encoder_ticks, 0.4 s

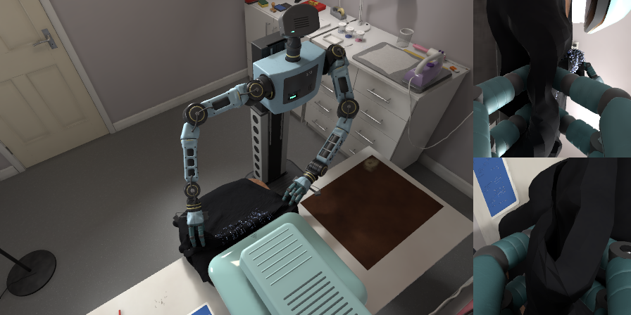R joints 48 99 -95 76 6 4 -78, 383 -727 841, 65 -32 -69, -62 31 -72, 1, tips 18 -5 132, 19 12 132, -19 10 132, -19 -6 132. L joints 60 -13 -116 51 -112 -21 7, 429 -303 836, 21 -96 -18, 4 -18 98, 0, tips 18 0 128, 19 -16 129, -19 -18 130, -19 0 128. Torso joints 695. Camera 995 -825 1991, -59 31 -74, 53 85 -7
2594,3176,968,2913,2119,2097,1159,1,18,-5,132,19,12,132,-19,10,132,-19,-6,132,2730,1898,726,2627,772,1806,2133,0,18,0,128,19,-16,129,-19,-18,130,-19,0,128,695

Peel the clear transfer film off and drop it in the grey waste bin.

2706,3202,851,2929,2160,2110,1094,0,18,21,115,19,-25,108,-19,-27,107,-19,29,106,2717,1923,752,2680,783,1829,2077,0,18,-15,118,19,12,114,-19,12,114,-19,-25,110,695
